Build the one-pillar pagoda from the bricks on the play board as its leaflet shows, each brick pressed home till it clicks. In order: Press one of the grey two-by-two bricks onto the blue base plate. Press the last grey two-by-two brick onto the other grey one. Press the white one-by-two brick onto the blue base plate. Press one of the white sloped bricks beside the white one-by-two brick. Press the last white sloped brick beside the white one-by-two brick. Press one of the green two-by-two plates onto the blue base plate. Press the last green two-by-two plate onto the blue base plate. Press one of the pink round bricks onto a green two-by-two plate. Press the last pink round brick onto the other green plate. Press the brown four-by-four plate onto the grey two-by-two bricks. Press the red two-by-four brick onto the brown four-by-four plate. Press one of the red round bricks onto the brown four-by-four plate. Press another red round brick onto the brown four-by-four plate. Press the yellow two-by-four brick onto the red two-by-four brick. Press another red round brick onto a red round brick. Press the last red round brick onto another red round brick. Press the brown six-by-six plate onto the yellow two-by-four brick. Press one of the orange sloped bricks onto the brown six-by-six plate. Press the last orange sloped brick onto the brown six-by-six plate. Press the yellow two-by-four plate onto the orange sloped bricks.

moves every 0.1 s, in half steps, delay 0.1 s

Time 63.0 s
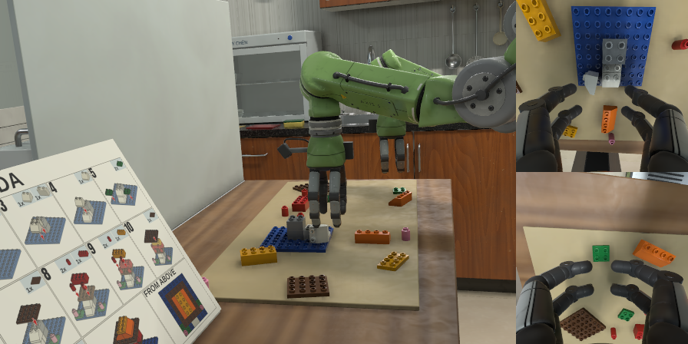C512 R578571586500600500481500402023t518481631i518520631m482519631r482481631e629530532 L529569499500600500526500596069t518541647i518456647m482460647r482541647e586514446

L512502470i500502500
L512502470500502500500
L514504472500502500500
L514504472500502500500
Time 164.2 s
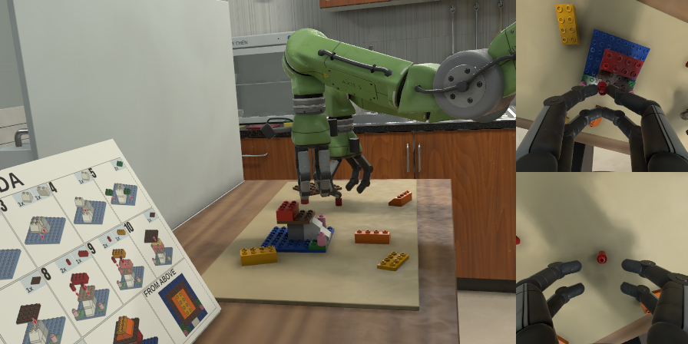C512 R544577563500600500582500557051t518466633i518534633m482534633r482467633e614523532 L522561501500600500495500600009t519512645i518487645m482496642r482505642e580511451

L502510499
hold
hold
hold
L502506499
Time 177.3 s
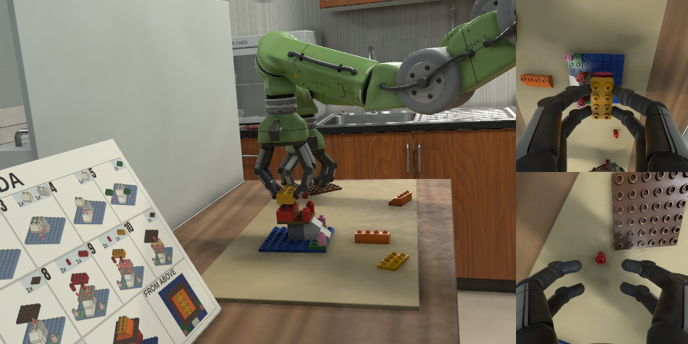C512 R525577586500600500593500538051t519467633i518534633m482533633r482467633e593510547 L510558509500600500403500525025t518520646i518479646m482479646r482520646e568508460

hold
hold
L500504497
L498512497
L498512497
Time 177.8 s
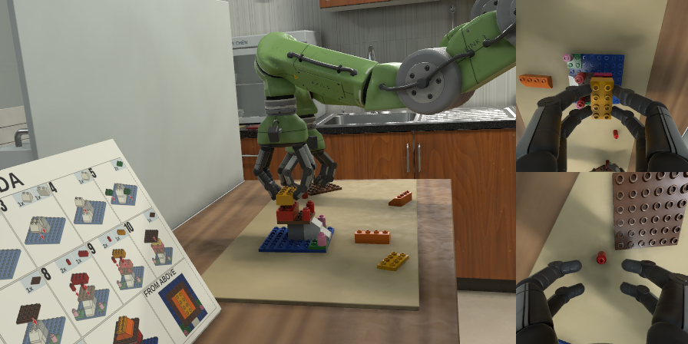C512 R525577586500600500593500538051t519467633i518534633m482533633r482467633e593510547 L509560509500600500403500525025t518520646i518479646m482479646r482520646e568509460

L500508497
hold
hold
L503496498
hold
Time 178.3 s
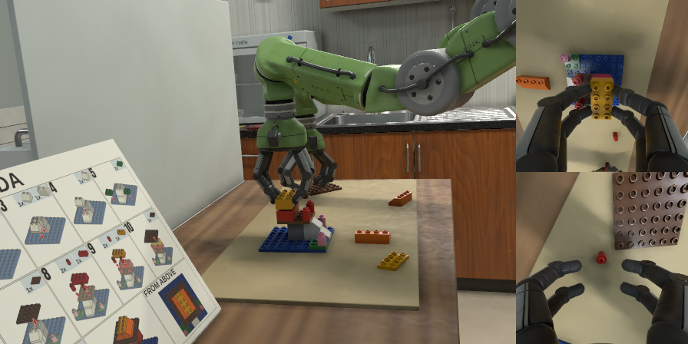C512 R525577586500600500593500538051t519467633i518534633m482533633r482467633e592510547 L509561509500600500403500525025t518520646i518479646m482479646r482520646e568509460

L502498499
L502502499
hold
hold
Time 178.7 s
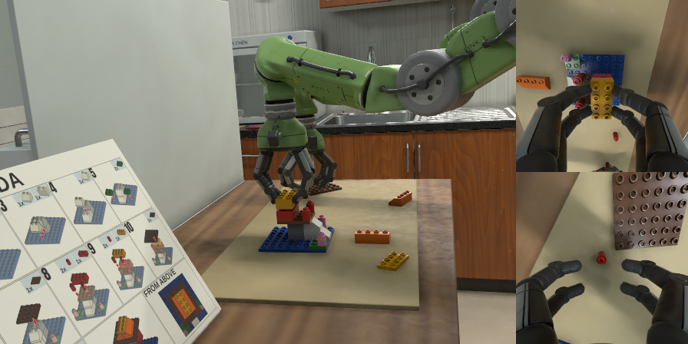C512 R525577586500600500593500538051t519467633i518534633m482533633r482467633e592510547 L509561509500600500403500526025t518520646i518479646m482479646r482520646e568509460

L503508498
L505518496
L506524495499500498500
L505532494498500497500
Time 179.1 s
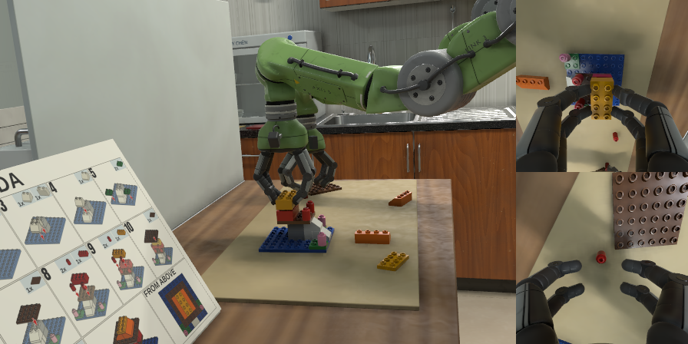C512 R526576585500600500593500538051t519467633i518534633m482533633r482467633e592510547 L509562509500600500403500525024t518520646i518479646m482479645r482520645e568509460

L505532494
hold
L505514494499500498500
L504502495500500500500
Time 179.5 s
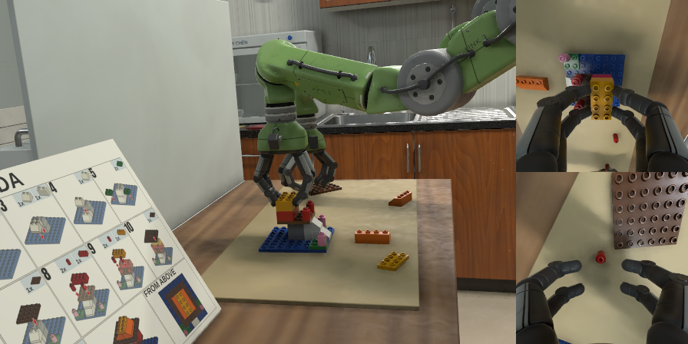C512 R525577586500600500593500538051t519467633i518534633m482533633r482467633e592510548 L509562509500600500403500525024t518520645i518479646m482479645r482520645e568509460

L505502496
L505502496
hold
R503496498
